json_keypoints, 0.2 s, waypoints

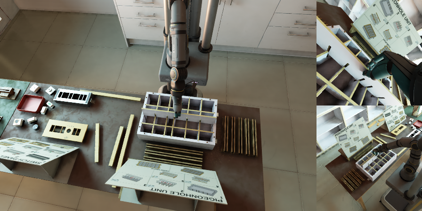R 430 49 139, 2 -1 -100, 100 0 2, 0, tips 14 34 104, 18 46 105, 7 46 105. Base. Camera 877 96 1079, -45 -15 -88, -17 98 -8
{"arm": {"points": [427.8, 49.4, 259.3, 420.1, 48.7, 139.1, 440.1, 48.7, 139.5], "thumb": [13.7, 33.8, 104.3], "index": [17.5, 45.8, 105.0], "middle": [6.7, 46.1, 104.7]}, "base": [0.0, 0.0, 0.000]}

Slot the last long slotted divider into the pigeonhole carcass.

{"arm": {"points": [427.4, 46.6, 231.7, 419.7, 47.8, 111.5, 439.7, 47.9, 111.9], "thumb": [19.7, 67.8, 83.3], "index": [15.8, 23.0, 91.8], "middle": [4.0, 34.6, 98.7]}, "base": [0.1, -0.1, 0.001]}
